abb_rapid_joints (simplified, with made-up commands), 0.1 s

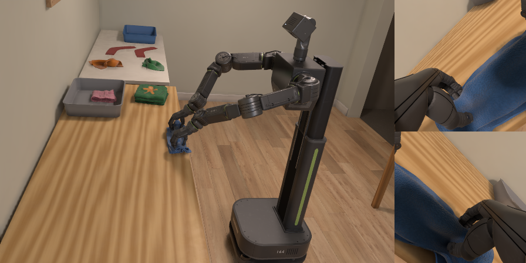R joints 85 18 -123 76 -140 44 -86, 634 -87 27, 8 -1 -100, 100 -1 8, 25, tips 13 20 104, 17 57 105, 4 58 104, -10 58 102, -23 59 92. L joints 81 21 -116 75 38 -46 88, 637 91 26, 8 0 -100, -100 1 -8, 28, tips 11 -18 105, 17 -58 105, 3 -59 105, -11 -58 102, -23 -60 92. Torso joints 743. Base. Camera 847 1742 964, -16 -88 -46, -99 13 10
T_ROB_R: MoveAbsJ [84.9,18.5,-123.0,75.6,-139.8,44.4,-86.0], v10, fine, tool0;
T_ROB_R: g_MoveTo 25.2;
T_ROB_R: Set_thumb [13.0,19.8,104.3];
T_ROB_R: Set_index [17.1,57.5,104.5];
T_ROB_R: Set_middle [3.5,57.6,104.3];
T_ROB_R: Set_ring [-10.2,57.8,101.9];
T_ROB_R: Set_little [-23.3,58.8,92.0];
T_ROB_L: MoveAbsJ [80.7,21.4,-115.7,75.2,38.2,-45.6,87.9], v10, fine, tool0;
T_ROB_L: g_MoveTo 27.9;
T_ROB_L: Set_thumb [11.0,-17.9,104.7];
T_ROB_L: Set_index [17.4,-58.0,104.8];
T_ROB_L: Set_middle [3.4,-58.8,105.1];
T_ROB_L: Set_ring [-10.8,-58.4,102.4];
T_ROB_L: Set_little [-23.5,-60.4,92.1];
Set_torso [743.0];
Set_base [0.0,0.0,0.0];

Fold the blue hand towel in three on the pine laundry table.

T_ROB_R: MoveAbsJ [84.8,18.1,-123.2,75.1,-138.0,44.2,-87.1], v30, fine, tool0;
T_ROB_R: g_MoveTo 40.6;
T_ROB_R: Set_thumb [13.8,10.9,104.4];
T_ROB_R: Set_index [16.5,64.8,104.9];
T_ROB_R: Set_middle [3.5,64.6,105.3];
T_ROB_R: Set_ring [-10.2,60.8,101.9];
T_ROB_R: Set_little [-23.3,62.8,92.0];
T_ROB_L: MoveAbsJ [80.7,20.9,-115.8,74.2,41.0,-45.2,85.9], v40, fine, tool0;
T_ROB_L: g_MoveTo 41.2;
T_ROB_L: Set_thumb [9.1,-11.0,103.7];
T_ROB_L: Set_index [17.4,-63.1,104.7];
T_ROB_L: Set_middle [3.4,-63.8,105.1];
T_ROB_L: Set_ring [-10.8,-60.4,102.4];
T_ROB_L: Set_little [-23.5,-62.4,92.1];
Set_base [0.0,-0.2,0.0];
